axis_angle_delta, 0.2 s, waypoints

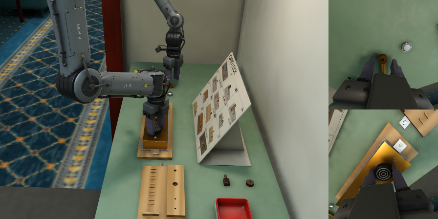R 251 -42 74, 0 0 -100, -64 -77 0, 46. L 315 406 52, 0 0 -100, -68 -73 0, 44. Base. Camera 288 -1109 849, -1 84 -54, 100 2 2

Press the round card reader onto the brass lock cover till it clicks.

right position: 0.0 0.0 -0.4; rotation: 0.02 -0.24 -0.97 0.1; gripper: 3.8
left position: 0.0 0.0 0.0
base: 0.0 0.0 0.0
